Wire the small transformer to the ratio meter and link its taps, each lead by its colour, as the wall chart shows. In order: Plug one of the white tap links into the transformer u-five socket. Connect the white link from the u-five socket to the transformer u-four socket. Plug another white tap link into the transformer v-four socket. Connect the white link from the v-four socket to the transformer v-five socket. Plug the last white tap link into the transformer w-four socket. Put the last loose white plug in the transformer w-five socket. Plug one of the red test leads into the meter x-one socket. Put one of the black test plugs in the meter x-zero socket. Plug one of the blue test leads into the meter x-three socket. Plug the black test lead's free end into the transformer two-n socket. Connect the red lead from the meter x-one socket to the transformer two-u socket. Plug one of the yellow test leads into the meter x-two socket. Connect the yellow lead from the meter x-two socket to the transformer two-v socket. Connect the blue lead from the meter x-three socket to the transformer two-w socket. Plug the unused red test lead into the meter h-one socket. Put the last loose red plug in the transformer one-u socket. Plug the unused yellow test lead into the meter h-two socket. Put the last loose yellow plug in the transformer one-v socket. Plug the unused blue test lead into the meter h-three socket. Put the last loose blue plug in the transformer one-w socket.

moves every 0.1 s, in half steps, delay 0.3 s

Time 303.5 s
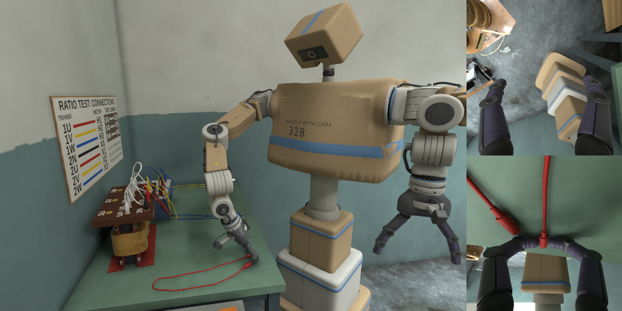C513 R513632442542589518461500592012t500485630i500513630e484537474 L598586377500600501404500528126t500575646i500426647e643503355

Rt500509494i500483489
Rt500513491i500478484
Rt500510494i500484490
Rt500506497i500489494
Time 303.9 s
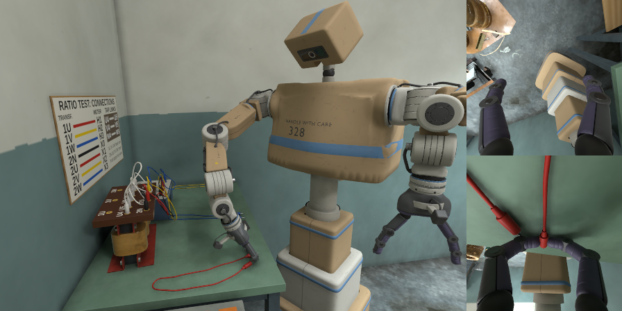C513 R513632442542589518461500592008t500486629i500511630e484536474 L598586377500600501404500528126t500575646i500426647e643503355

Rt500505497i500490494
Ri500489494
Ri500490494
hold
R502492504
R502484504
R499470504t500507497i500488494
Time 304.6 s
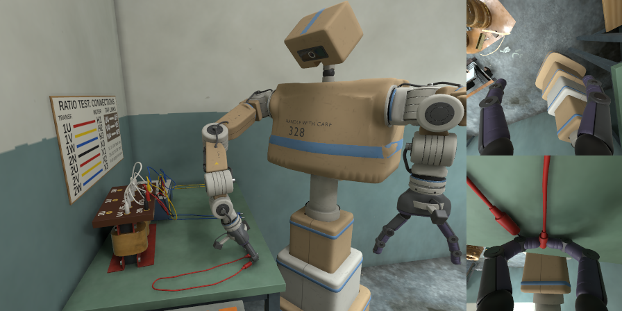C513 R513632442542589518461500592007t500487629i500511630e484537474 L598586377500600501404500528126t500575646i500426647e643503355

R495458507498500499500
R488440514493500495500
R477426523490502493500t500508496i500487493
R463414533486504488500t500510494i500484490
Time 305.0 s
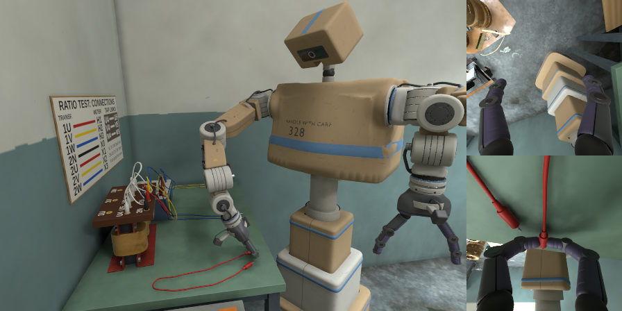C513 R513628442542589517461500592007t500487629i500510630e482535475 L598586377500600501404500528126t500575646i500426647e643503355

R449404543481506485500t500512493i500482488
R442404552477506484500t500513492i500480486
R438404562475508487500t500515491i500477484
R436410568474510492500t500516489i500475481
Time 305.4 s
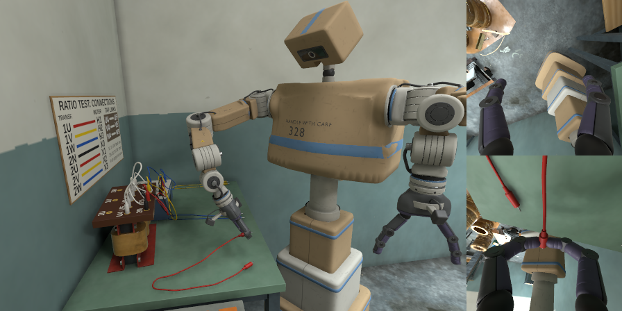C513 R507612446547588508464510593007t500487629i500510630e469527486 L598586377500600501404500528126t500575646i500426647e643503355

R433414573473512494500
R432424577474512499500
R431430579472512505500
R429440582473516511500
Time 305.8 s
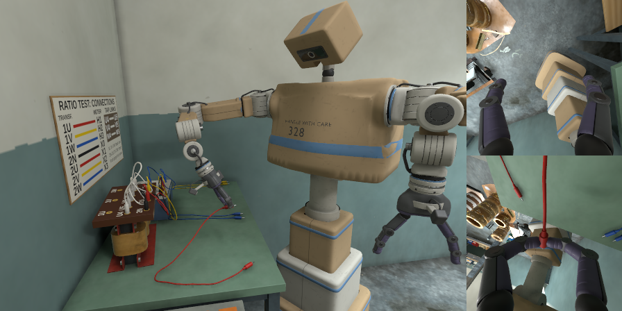C513 R492590460552584485473533590007t500487630i500510630e456516524 L598586377500600501404500528126t500575646i500426647e644504355

R427450586474518516500
R425464582473518525500
R426476576473518532500
R432488567478516536500i500476482
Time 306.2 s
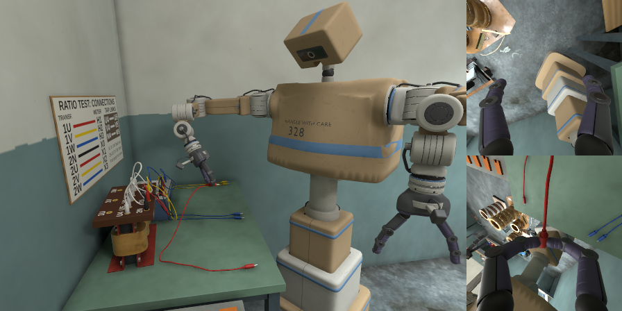C513 R478579475545583466479547586007t500487630i500510630e460512548 L598586377500600501404500528126t500575646i500426647e643504355

R431496562481516542500t500512492i500481487
R432498557486514549500t500508495i500486491
R433494558491514552500i500487492e569502559
R435490560497512551500t500509494i500484490
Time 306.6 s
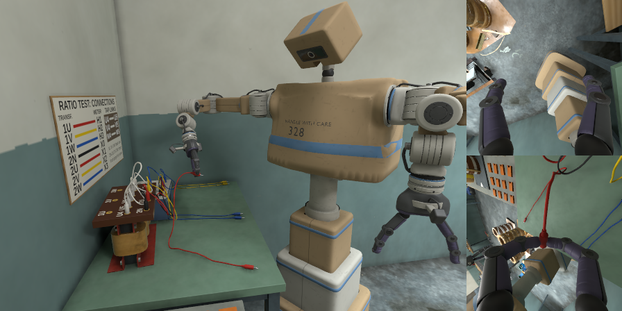C513 R460575491515582444475557578007t500487629i500510630e478510577 L598586377500600500404500528126t500575646i500426647e643504355

R432486560501512552500t500511493i500482488
R429482561507512553500t500513492i500480486
R430478559513512552500t500514490i500477483
R425474556515512552500t500516489i500475481e529506515
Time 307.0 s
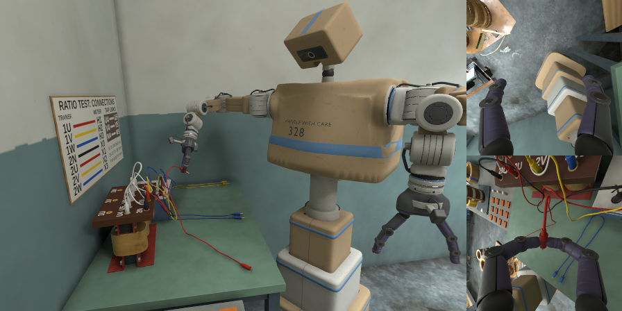C513 R446574502484579441463550578006t500487629i500510630e489510586 L598586377500600501404500528126t500575646i500426647e643504355

R420470549516512550500e518510510
R416470542518510549500e503512502 Le501500498
R411474534517510546500
R418484521514508536500
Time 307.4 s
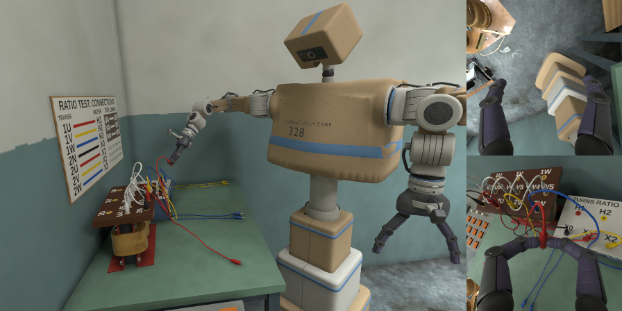C513 R429570514450572451455527585006t500487629i500510630e498510591 L598586377500600500404500528126t500575646i500426647e643504355

R425492507511506527500
R436504490506504516500
R443514480
R454522478
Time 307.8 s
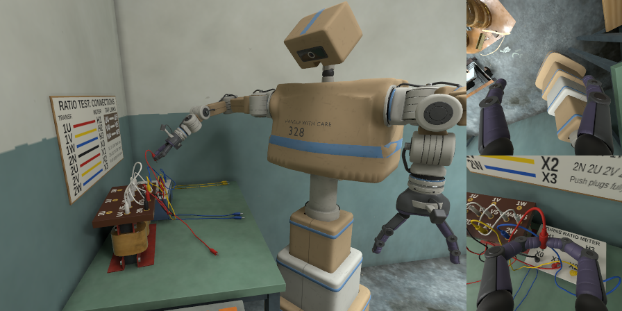C513 R408565521428558463456502590006t500488629i500510630e495512589 L598586377500600500404500528126t500575646i500426647e643504355

R466528479
R477534484
R487536491
R496538495t500515490i500476482
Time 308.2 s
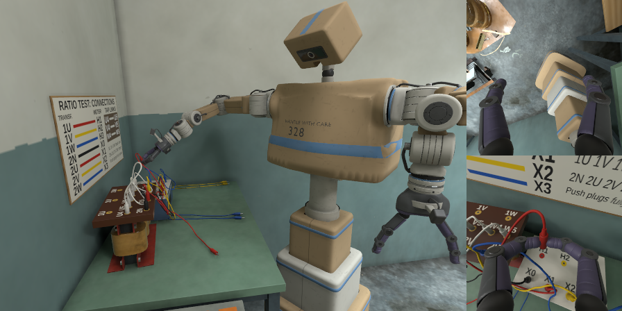C513 R398569518426556464456500590006t500487629i500510630e487512585 L598586377500600500404500528126t500575646i500426647e643504355

R499542497t500511493i500481487
R501544498t500508496i500486491
R503544499t500506497i500488493
R503544499
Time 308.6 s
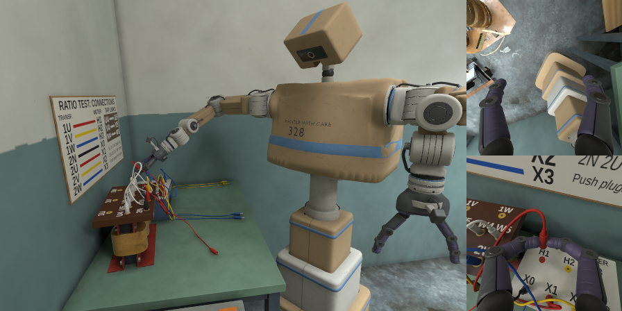C513 R395579516426556464456500590006t500487629i500510630e480513579 L598586377500600500404500528126t500575646i500426647e643504355

R503540499t500507496
R503534499
R503526499t500508496i500487493
R503518499
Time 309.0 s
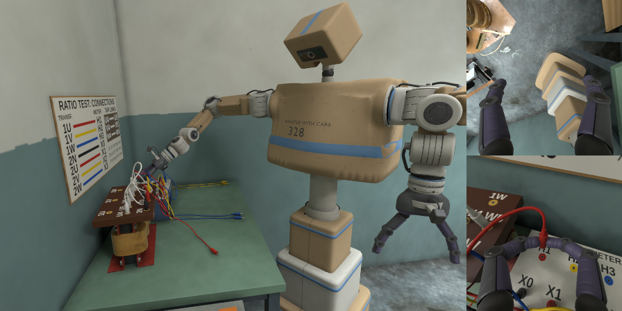C513 R394588516426556463456501590007t500487630i500510630e477514576 L598586377500600500404500528126t500575646i500426647e643504355

R503508499
R502502501
hold
hold
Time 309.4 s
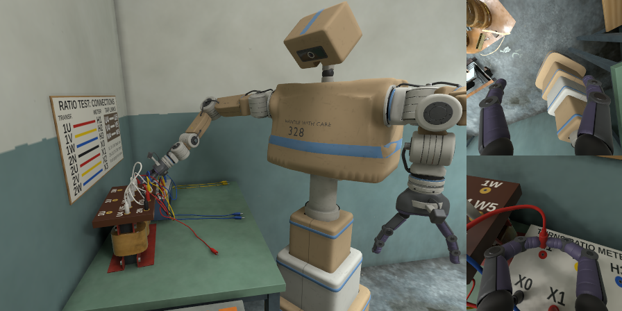C513 R394594516426556464456500590007t500487630i500510631e474515572 L598586377500600500404500528126t500575646i500426647e643504355

hold
hold
hold
R504496498
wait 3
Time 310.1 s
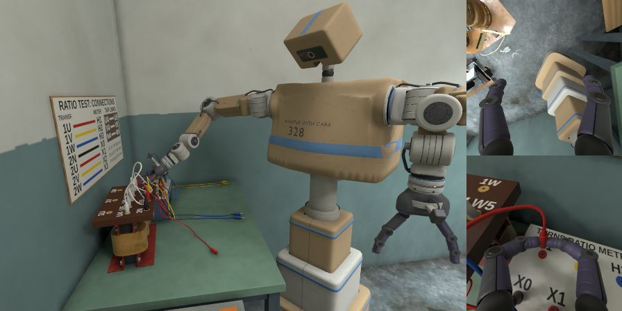C513 R394594516426556464456500590007t500487630i500510631e474515572 L598586377500600500404500528126t500575646i500426647e643504355

R503496499502502501500
R504500501
R504504501501504503500
R503504502501506503500
R504504501
